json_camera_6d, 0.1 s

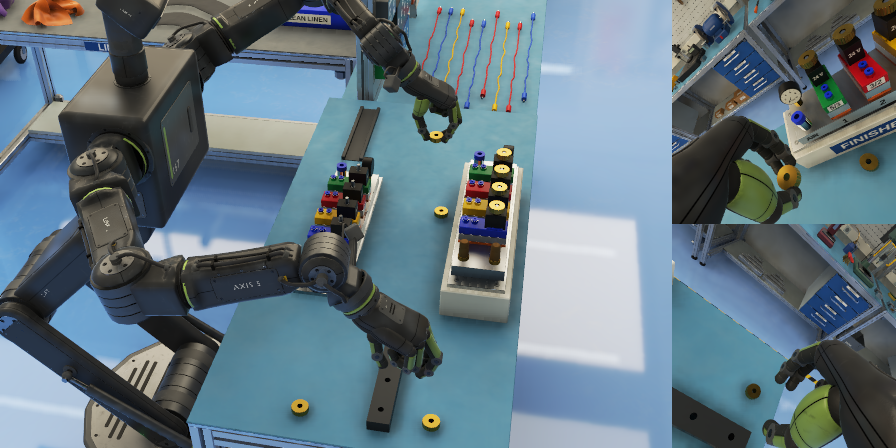R 98 206 1333, 4 78 62, 98 10 -19, 41, tips 15 19 124, 24 74 125, 6 75 125, -10 40 66, -22 39 59. L 200 -178 1802, 6 77 63, -100 1 7, 19, tips 15 -29 124, 23 -63 125, 6 -62 125, -10 -43 56, -22 -41 51. Base. Camera 1122, -3 -79 -62
{"right": {"position": [0.098, 0.206, 1.333], "rotation": [0.211, -0.612, 0.762, 0.977, 0.101, -0.189], "gripper": 0.041, "thumb": [0.015, 0.019, 0.124], "index": [0.024, 0.074, 0.125], "middle": [0.006, 0.075, 0.125], "ring": [-0.010, 0.040, 0.066], "little": [-0.022, 0.039, 0.059]}, "left": {"position": [0.200, -0.178, 1.802], "rotation": [-0.045, 0.633, -0.773, -0.997, 0.015, 0.071], "gripper": 0.019, "thumb": [0.015, -0.029, 0.124], "index": [0.023, -0.063, 0.125], "middle": [0.006, -0.062, 0.125], "ring": [-0.010, -0.043, 0.056], "little": [-0.022, -0.041, 0.051]}, "base": [0.000, 0.000, 0.000]}

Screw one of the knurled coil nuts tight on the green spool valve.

{"right": {"position": [0.098, 0.206, 1.333], "rotation": [0.211, -0.611, 0.763, 0.977, 0.101, -0.189], "gripper": 0.041, "thumb": [0.015, 0.019, 0.124], "index": [0.024, 0.074, 0.125], "middle": [0.006, 0.074, 0.125], "ring": [-0.010, 0.040, 0.066], "little": [-0.021, 0.039, 0.059]}, "left": {"position": [0.148, -0.170, 1.788], "rotation": [0.033, 0.629, -0.777, -0.998, 0.057, 0.004], "gripper": 0.004, "thumb": [0.016, -0.041, 0.120], "index": [0.022, -0.057, 0.124], "middle": [0.006, -0.056, 0.123], "ring": [-0.010, -0.044, 0.056], "little": [-0.021, -0.041, 0.052]}, "base": [0.000, 0.000, 0.000]}
